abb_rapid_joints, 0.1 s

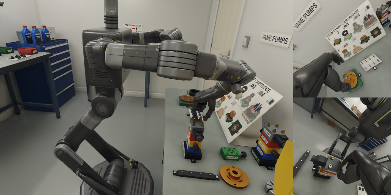R joints 100 38 -110 80 129 -100 -128, 423 -231 171, 0 0 -100, -97 24 0, 8, tips 15 31 125, 15 63 125, 7 44 74, -10 41 66, -21 39 60. L joints 95 58 -84 132 62 -84 73, 414 190 247, 0 0 -100, -100 2 0, 72, tips 15 -3 125, 23 -90 126, 6 -91 126, -10 -40 66, -22 -39 59. Torso joints 318. Base. Camera 245 -865 530, -7 91 -41, 99 9 4
T_ROB_R: MoveAbsJ [100.3,38.4,-110.4,79.5,128.8,-99.7,-128.3], vmax, fine, tool0;
T_ROB_R: g_MoveTo 7.9;
T_ROB_R: Set_thumb [14.6,30.5,124.5];
T_ROB_R: Set_index [15.2,63.2,125.2];
T_ROB_R: Set_middle [6.7,43.6,73.5];
T_ROB_R: Set_ring [-9.7,40.5,66.0];
T_ROB_R: Set_little [-21.2,39.0,59.6];
T_ROB_L: MoveAbsJ [94.7,58.1,-84.0,131.9,61.6,-84.3,73.4], vmax, fine, tool0;
T_ROB_L: g_MoveTo 72.5;
T_ROB_L: Set_thumb [14.8,-2.9,124.6];
T_ROB_L: Set_index [23.3,-90.3,125.6];
T_ROB_L: Set_middle [5.9,-90.5,125.6];
T_ROB_L: Set_ring [-10.0,-40.1,65.9];
T_ROB_L: Set_little [-21.5,-39.3,59.1];
Set_torso [317.9];
Set_base [0.0,0.0,0.0];

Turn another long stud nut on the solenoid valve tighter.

T_ROB_R: MoveAbsJ [101.5,39.4,-109.7,81.6,129.3,-100.7,-127.1], vmax, fine, tool0;
T_ROB_R: g_MoveTo 7.4;
T_ROB_R: Set_thumb [14.8,30.6,124.5];
T_ROB_R: Set_index [14.8,63.0,125.1];
T_ROB_R: Set_middle [6.6,43.7,73.7];
T_ROB_R: Set_ring [-9.7,40.5,65.3];
T_ROB_R: Set_little [-20.7,39.3,59.8];
T_ROB_L: g_MoveTo 72.6;
T_ROB_L: Set_thumb [14.9,-2.3,124.5];
T_ROB_L: Set_index [23.3,-90.6,125.6];
T_ROB_L: Set_middle [5.9,-90.7,125.7];
T_ROB_L: Set_ring [-10.1,-40.0,65.7];
T_ROB_L: Set_little [-21.0,-39.4,58.9];
Set_base [0.0,-0.1,0.0];
